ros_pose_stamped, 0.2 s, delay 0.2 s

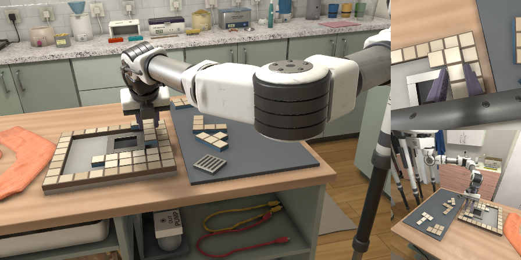R 746 -273 59, 1 -50 -87, -100 0 0, 29. Base. Camera 750 516 426, -14 -88 -45, -98 18 -5
pose: {position: {x: 0.7463, y: -0.2732, z: 0.0588}, orientation: {x: 0.684, y: -0.682, z: 0.184, w: 0.180}}
gripper: {position: 0.0290}
base: {forward: 0.0000, left: 0.0000, turn_left: 0.000}

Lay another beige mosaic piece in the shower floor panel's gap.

pose: {position: {x: 0.7461, y: -0.2715, z: 0.0550}, orientation: {x: 0.686, y: -0.681, z: 0.185, w: 0.180}}
gripper: {position: 0.0000}
base: {forward: -0.0002, left: -0.0001, turn_left: 0.000}
